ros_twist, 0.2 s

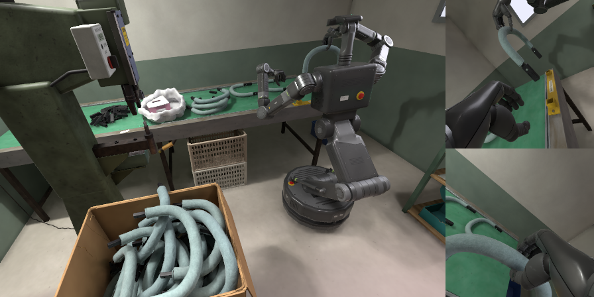R 470 -167 1159, 31 0 -95, 95 0 31, 26, tips 16 25 124, 21 65 125, 4 66 125, -12 67 121, -28 64 109. L 439 173 958, 15 -40 -90, -31 85 -43, 32, tips 15 -24 124, 21 -70 125, 4 -70 125, -13 -71 121, -28 -72 109. Base. Camera -1032 920 1494, 81 -14 -57, -22 -97 -7

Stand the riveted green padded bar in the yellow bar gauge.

right_twist: {linear: {x: 0.000, y: 0.000, z: 0.000}, angular: {x: 0.00, y: 0.00, z: 0.00}}
right_gripper: {position: 0.011}
right_thumb: {thumb_x: 0.000, thumb_y: 0.000, thumb_z: 0.000}
right_index: {index_x: 0.000, index_y: 0.000, index_z: 0.000}
right_middle: {middle_x: 0.000, middle_y: 0.000, middle_z: 0.000}
right_ring: {ring_x: 0.000, ring_y: 0.000, ring_z: 0.000}
right_little: {little_x: 0.000, little_y: 0.000, little_z: 0.000}
left_twist: {linear: {x: 0.000, y: 0.000, z: 0.000}, angular: {x: 0.00, y: 0.00, z: 0.00}}
left_gripper: {position: 0.032}
left_thumb: {thumb_x: 0.000, thumb_y: 0.000, thumb_z: 0.000}
left_index: {index_x: 0.000, index_y: 0.000, index_z: 0.000}
left_middle: {middle_x: 0.000, middle_y: 0.000, middle_z: 0.000}
left_ring: {ring_x: 0.000, ring_y: 0.000, ring_z: 0.000}
left_little: {little_x: 0.000, little_y: 0.000, little_z: 0.000}
cmd_vel: {linear: {x: 0.000, y: 0.000}, angular: {z: 0.00}}
